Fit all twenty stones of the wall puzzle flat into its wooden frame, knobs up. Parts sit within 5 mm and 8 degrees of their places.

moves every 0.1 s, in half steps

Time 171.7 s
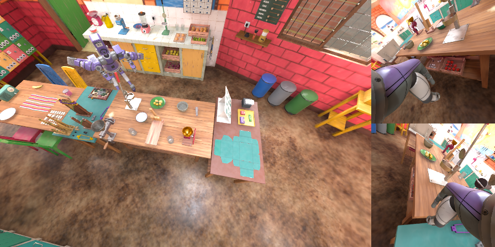C561 R234826597500600500579500438014t515526624i515568625m506544574r490540566e140749608 L302826656500600500436500577014t515474625i515433625m506457575r490460566e313815731

B504541558
B505541557
B505540555
B505539554
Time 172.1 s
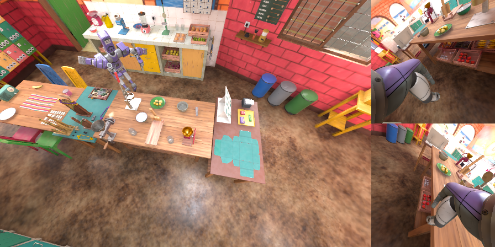C561 R263826614500600500587500450014t515526624i515568625m506544574r490540566e172749612 L322826682500600500425500566014t515474625i515433625m506457575r490460566e322815762

B504538554
B504537552
B504536550
B504534547
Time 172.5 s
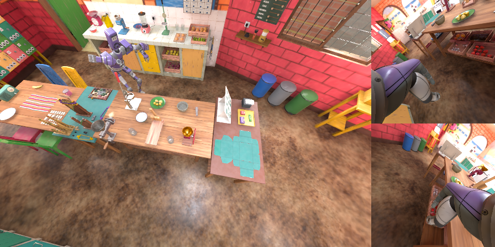C561 R290826636500600500593500464014t515526624i515568625m506544574r490540566e201749620 L338826713500600500416500554014t515474625i515433625m506457575r490460566e326815792

B504533545
B504532544
B504529540
B504526537
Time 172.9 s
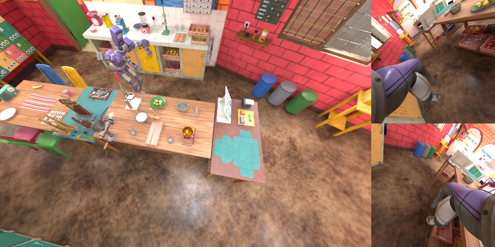C561 R312826661500600500598500478014t515526624i515568625m506544574r490540566e224749630 L349826743500600500409500541014t515474625i515433625m506457575r490460566e325815817

B503524534
B503522531
B503520528
B502517523
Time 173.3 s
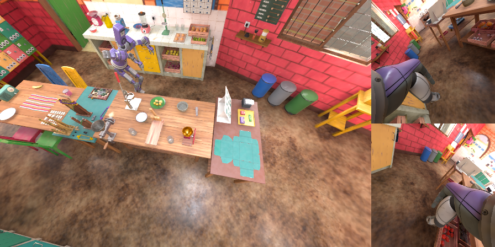C561 R324826677500600500599500487014t515526624i515568625m506544574r490540566e240749639 L353826763500600500406500533014t515474625i515433625m506457575r490460566e323815834

B502514519
B502511516
B501509513
B501506509
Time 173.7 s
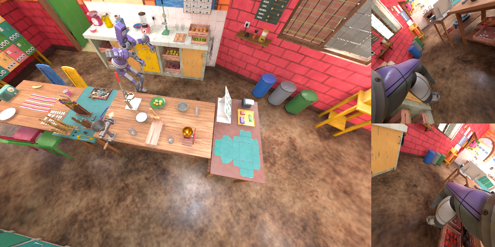C561 R329826685500600500600500491014t515526624i515568625m506544574r490540566e248749645 L355826772500600500404500529014t515474625i515433625m506457575r490460566e321815844

hold
B502501501
B505501500
B509501500
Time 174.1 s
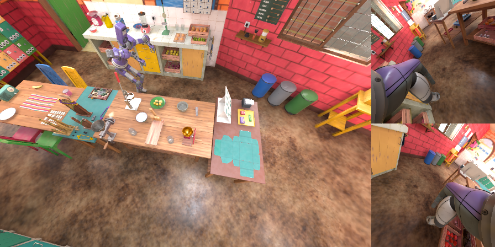C561 R331826686500600500600500492014t515526624i515568625m506544574r490540566e250749645 L356826773500600500404500528014t515474625i515433625m506457575r490460566e322815845

B514502501
B520503501
B525503501
B530503501
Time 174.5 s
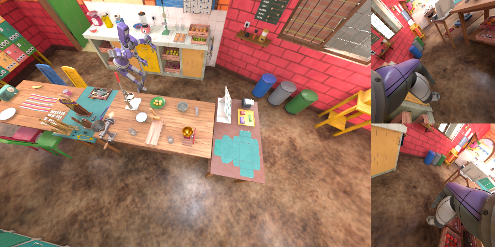C561 R340826685500600500600500492014t515526624i515568625m506544574r490540566e258749644 L365826772500600500404500528014t515474625i515433625m506457575r490460566e329815844

B534504501
B538505501
B542506502
B546506502
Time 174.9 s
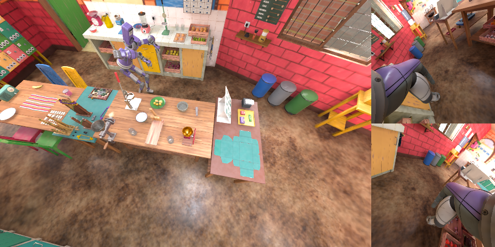C561 R357826682500600500600500493014t515526624i515568625m506544574r490540566e274749642 L381826770500600500404500528014t515474625i515433625m506457575r490460566e345815842

B550506502
B554506502
B557507502
B561508502
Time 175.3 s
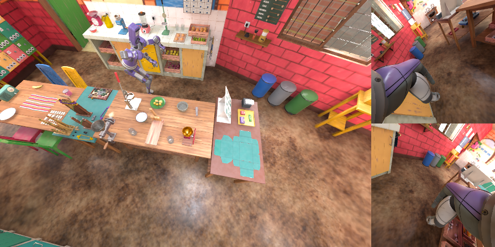C561 R381826679500600500600500493014t515526624i515568625m506544574r490540566e297749638 L405826767500600500404500527014t515474625i515433625m506457575r490460566e367815839

B563508502
B566508502
B567508502
B570509503
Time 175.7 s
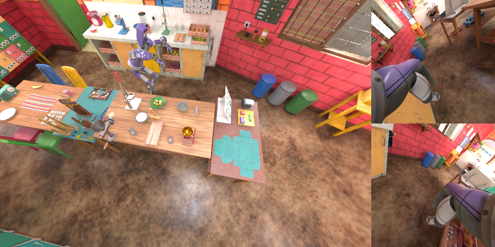C561 R409826676500600500600500494014t515526624i515568625m506544574r490540566e326749634 L433826763500600500404500527014t515474625i515433625m506457575r490460566e394815835

B572509503
B574509503
B576509502
B575510502
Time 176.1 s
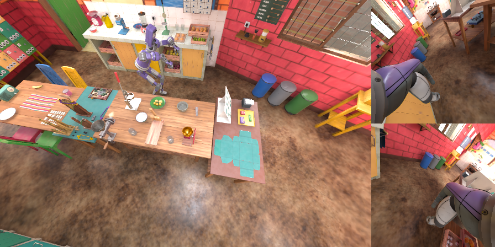C561 R442826672500600500600500495014t515526624i515568625m506544574r490540566e358749630 L465827760500600500403500526014t515474625i515433625m506457575r490460566e425815831

B575510503
B577510503
B575509503
B576509503
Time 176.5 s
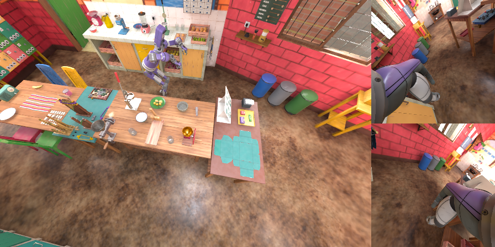C561 R475826669500600500600500495014t515526624i515568625m506544574r490540566e391749626 L497826756500600500403500525014t515474625i515433625m506457575r490460566e456815828

B574509503
B572509502
B572509502
B569509503
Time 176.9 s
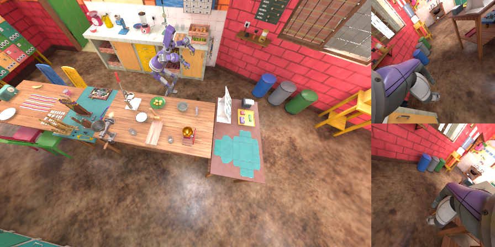C561 R506826665500600500600500496014t515526624i515568625m506544574r490540566e423749622 L527826754500600500403500524014t515474625i515433625m506457575r490460566e486815824

B569509503
B567508502
B562508502
B560508502
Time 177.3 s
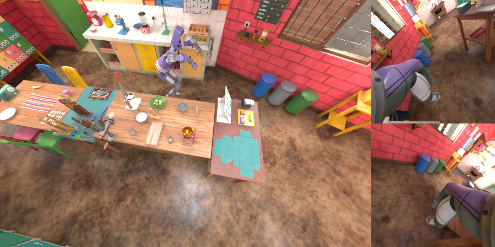C561 R534826663500600500600500497014t515526624i515568625m506544574r490540566e453749619 L555826751500600500403500524014t515474625i515433625m506457575r490460566e514815822

B557507502
B554506502
B549506502
B545506502
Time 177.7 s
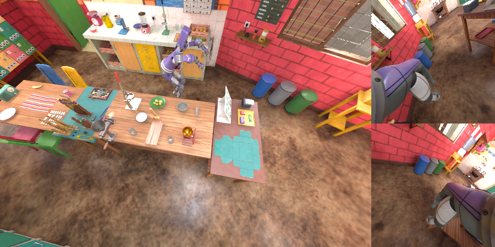C561 R557826661500600500600500497014t515526624i515568625m506544574r490540566e476749616 L577826749500600500403500523014t515474625i515433625m506457575r490460566e537815820

B542505501
B538505501
B534504501
B528504501
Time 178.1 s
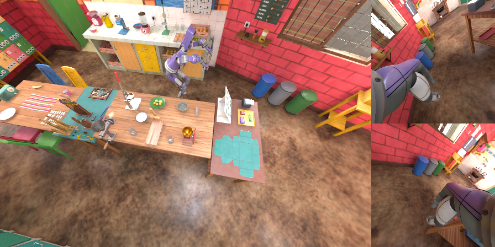C561 R573826660500600500600500498014t515526624i515568625m506544574r490540566e493749615 L593826748500600500403500523014t515474625i515433625m506457575r490460566e553815818

B523503501
B518502501
B514501501
B509501500
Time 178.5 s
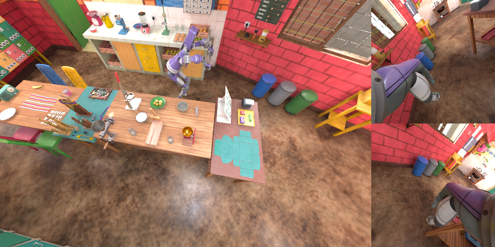C561 R581826659500600500600500498014t515526624i515568625m506544574r490540566e502749614 L600826748500600500403500522014t515474625i515433625m506457575r490460566e561815818

B505501500
B503501500
B506500500
B511501500
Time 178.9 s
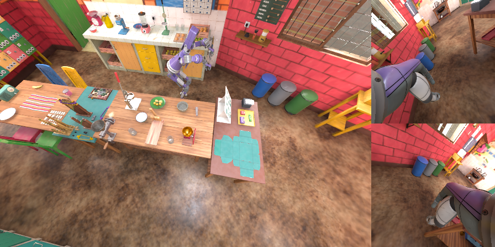C561 R582825659500600500600500498014t515526624i515568625m506544574r490540566e504749614 L602826748500600500403500522014t515474625i515433625m506457575r490460566e563815817

B517501500
B522502499
B527502499
B532503499
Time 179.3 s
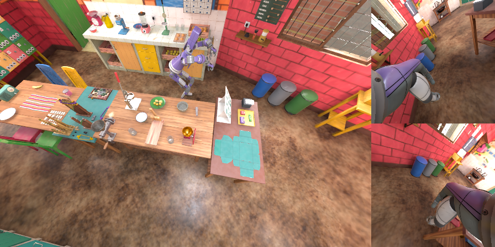C561 R590826658500600500600500498014t515526624i515568625m506544574r490540566e512749612 L610826746500600500403500523014t515474625i515433625m506457575r490460566e572815816

B537503499
B542503499
B545504499
B550504499
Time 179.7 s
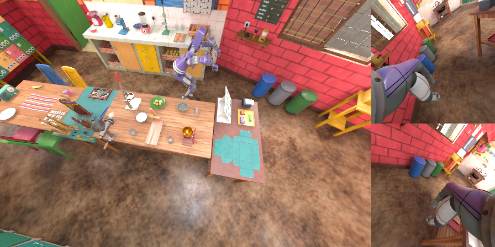C561 R610826654500600500600500498014t515526624i515568625m506544574r490540566e529749610 L629826743500600500403500523014t515474625i515433625m506457575r490460566e589815813

B554504499
B557505499
B561505499
B564505498
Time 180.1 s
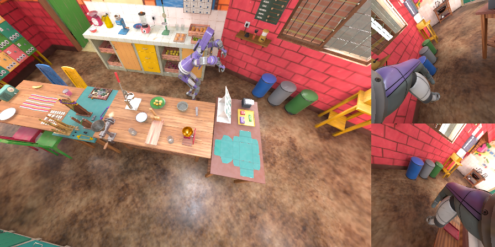C561 R634826650500600500600500497014t515526624i515568625m506544574r490540566e552749606 L654826739500600500403500523014t515474625i515433625m506457575r490460566e613815809

B566505498
B569506498
B571506499
B573506499
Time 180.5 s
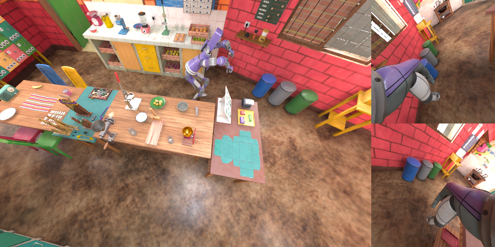C561 R663826645500600500600500497014t515526624i515568625m506544574r490540566e581749601 L684826734500600500403500524014t515474625i515433625m506457575r490460566e643815804

B574506498
B576506498
B576506498
B575506498
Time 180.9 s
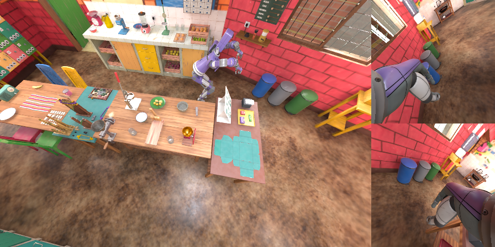C561 R695826640500600500600500496014t515526624i515568625m506544574r490540566e612749596 L716826728500600500403500524014t515474625i515433625m506457575r490460566e675815799

B575506498
B576506499
B575506499
B573506498
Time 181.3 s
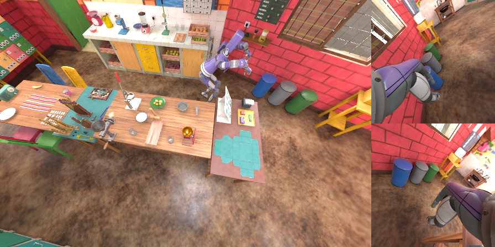C561 R726826634500600500600500496014t515526624i515568625m506544574r490540566e643749591 L748826722500600500403500525014t515474625i515433625m506457575r490460566e707815793

B573506498
B570506498
B569506498
B568505498
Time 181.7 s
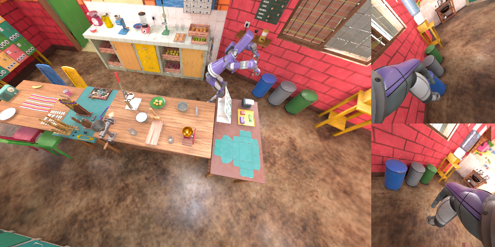C561 R752826629500600500600500495014t515526624i515568625m506544574r490540566e673749586 L774826717500600500403500525014t515474625i515433625m506457575r490460566e738815788

B564505499
B561505499
B556505499
B554504499
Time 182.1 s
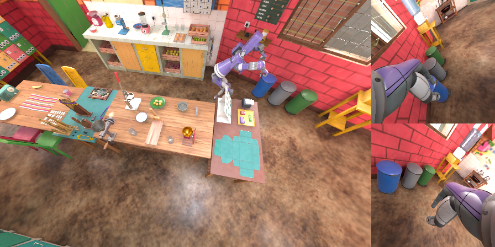C561 R781826623500600500600500495014t515526624i515568625m506544574r490540566e698749581 L803826711500600500403500526014t515474625i515433625m506457575r490460566e764815783

B550504499
B546504499
B541503499
B537503499
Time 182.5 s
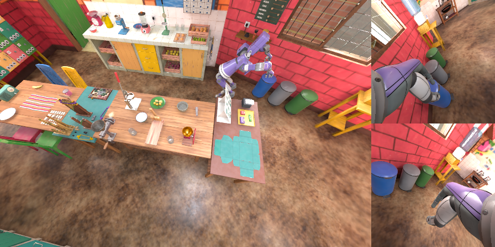C561 R799826620500600500600500495014t515526624i515568625m506544574r490540566e718749577 L822826708500600500403500526014t515474625i515433625m506457575r490460566e784815779

B533503499
B527502499
B522501499
B517501500
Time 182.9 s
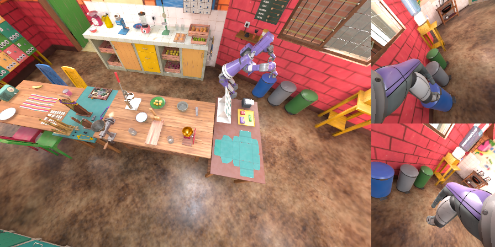C561 R810826617500600500600500494014t515526624i515568625m506544574r490540566e729749575 L833826705500600500403500526014t515474625i515433625m506457575r490460566e796815776

B512501500
B507501500
B503501499
B505500497
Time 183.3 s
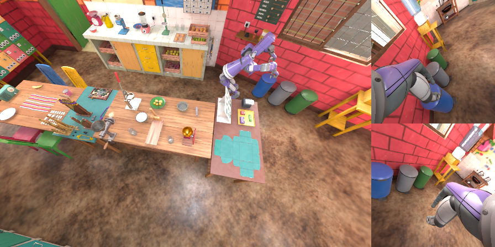C561 R813826617500600500600500494014t515526624i515568625m506544574r490540566e733749574 L835826705500600500404500526014t515474625i515433625m506457575r490460566e800815776

B511500494
B519500490
B526500486
B533499481
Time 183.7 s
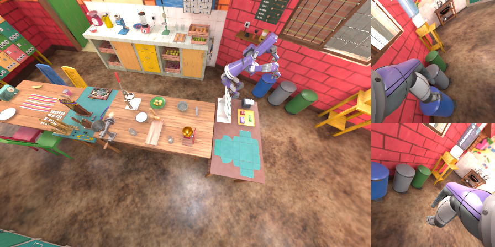C561 R818826611500600500600500491014t515526624i515568625m506544574r490540566e737749572 L844826698500600500404500530014t515474625i515433625m506457575r490460566e809815771

B539499478
B544499475
B550499472
B556499469
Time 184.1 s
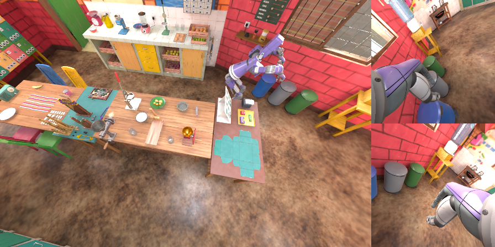C561 R829825599501600500599499484014t515526624i515568625m506544574r490540566e746749565 L860826684500600500407500536014t515474625i515433625m506457575r490460566e833815759

B560498466
B564498463
B566498463
B569498462
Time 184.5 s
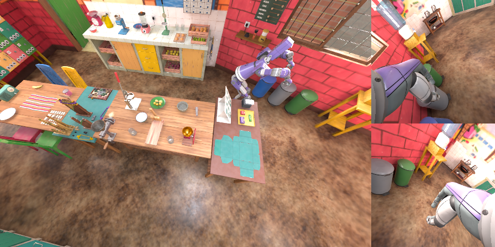C561 R847826576500600500596500473014t515526624i515568625m506544574r490540566e758749554 L888826657500600500411500547014t515474625i515433625m506457575r490460566e865815737

B572497459
B574497458
B575497457
B574498458
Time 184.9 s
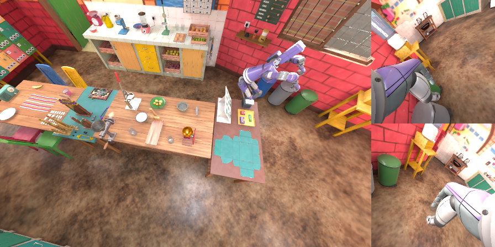C561 R863826550500600500592500461014t515526624i515568625m506544574r490540566e771749538 L914826624500600500418500557014t515474625i515433625m506457575r490460566e900815708

B573498458
B573497459
B571497460
B568498462
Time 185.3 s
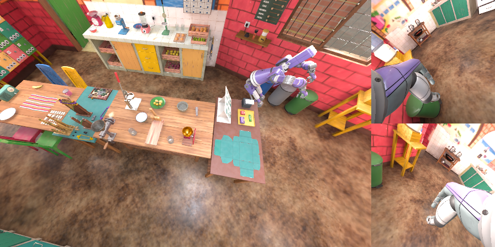C561 R874826522500600500587500450014t515526624i515568625m506544574r490540566e783749522 L934826590500600500426500567014t515474625i515433625m506457575r490460566e931815674

B566498462
B562498465
B559498467
B553499470
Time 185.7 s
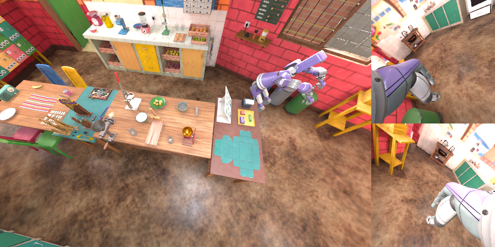C561 R881826501500600500582500442014t515526624i515568625m506544574r490540566e791749507 L947826563500600500432500573014t515474625i515433625m506457575r490460566e954815642

B547499473
B543499476
B537499479
B530500483
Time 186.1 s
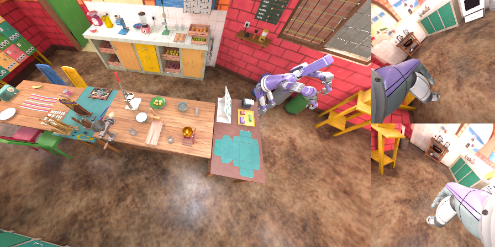C561 R885826481500600500577500436014t515526624i515568625m506544574r490540566e795749496 L956826538500600500438500579014t515474625i515433625m506457575r490460566e968815619

B523500487
B517500490
B510500494
hold
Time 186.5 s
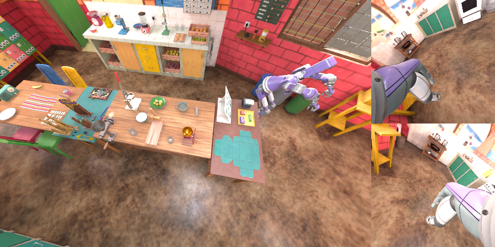C561 R886826475500600500575500434014t515526624i515568625m506544574r490540566e797749491 L958826530500600500440500580014t515474625i515433625m506457575r490460566e973815609

hold
hold
B503501497
B510502492
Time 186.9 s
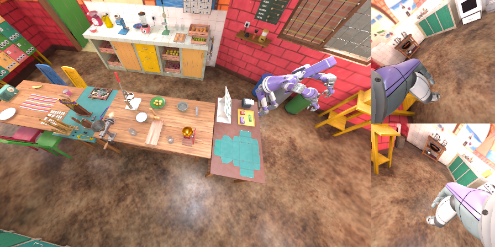C561 R885826475500600500575500434014t515526624i515568625m506544574r490540566e797749491 L958826530500600500440500580014t515474625i515433625m506457575r490460566e974815609

B517504485
B525506478
B533508470
B540509465
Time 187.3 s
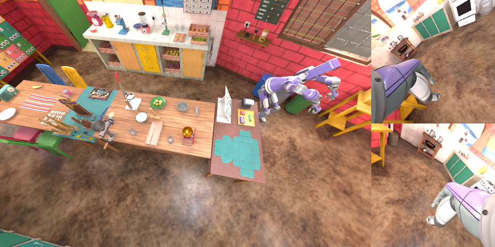C561 R886826465500600500570500428014t515526624i515568625m506544574r490540566e798749488 L962826515500600500446500584014t515474625i515433625m506457575r490460566e982815594

B546510459
B552511453
B558512448
B563512444
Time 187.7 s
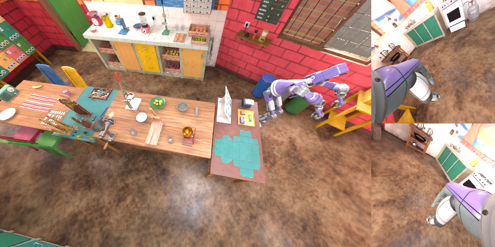C561 R885826445500600500559499419014t515526624i515568625m506544574r490540566e801749481 L967826483500600500459500591014t515474625i515433625m506457575r490460566e997815561

B567513441
B569513438
B570514437
B572514435
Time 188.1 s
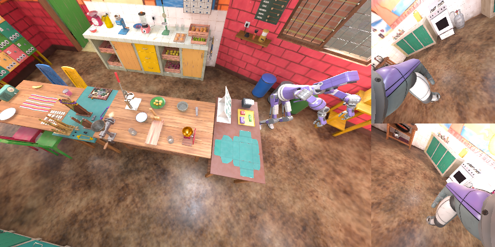C561 R880826423500600500545500411014t515526624i515568625m506544574r490540566e803749470 L967826448500600500474500597014t515474625i515433625m506457575r490460566e999815514

B571514436
B569513438
B567513440
B565513442
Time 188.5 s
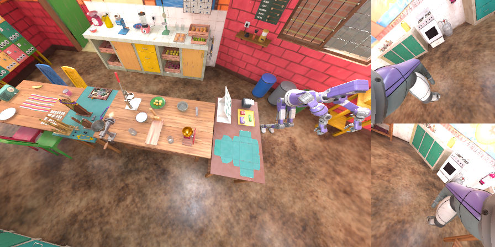C561 R868826396500600500526500403014t515526624i515568625m506544574r490540566e802749459 L958826402500600500494500600014t515474625i515433625m506457575r490460566e999815464

B562513445
B557512449
B552511453
B544509460
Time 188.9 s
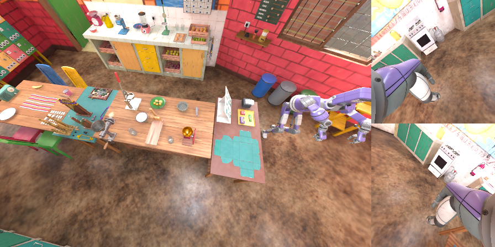C561 R858826379500600500513500401014t515526624i515568625m506544574r490540566e801749450 L948827373500600500508500600014t515474625i515433625m506457575r490460566e999815422

B538508466
B531507472
B524506478
B515504486
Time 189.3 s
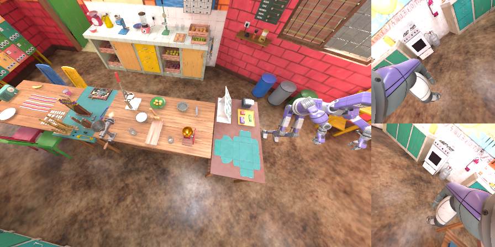C561 R850826370500600500504500400014t515526624i515568625m506544574r490540566e799749445 L939826356500600500516500599014t515474625i515433625m506457575r490460566e999815399

B507502494
B504500498
B507500500
B513500500
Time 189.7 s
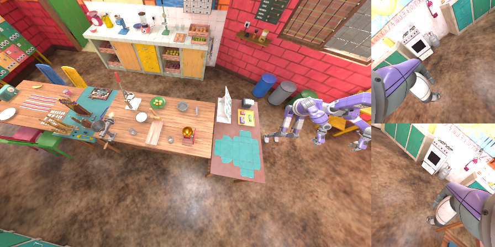C561 R848825368500600499503499400014t515526624i515568625m506544574r490540566e799749444 L938826353500600500517500598014t515474625i515433625m506457575r490460566e999815395

B521500500
B529500500
B535500500
B540500499
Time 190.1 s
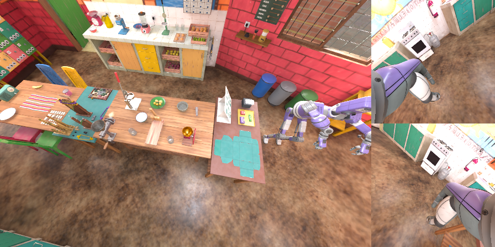C561 R846826355500600500503500400014t515526624i515568625m506544574r490540566e797749433 L935826340500600500517500598014t515474625i515433625m506457575r490460566e999815384

B546500499
B551500500
B556500500
B560500500
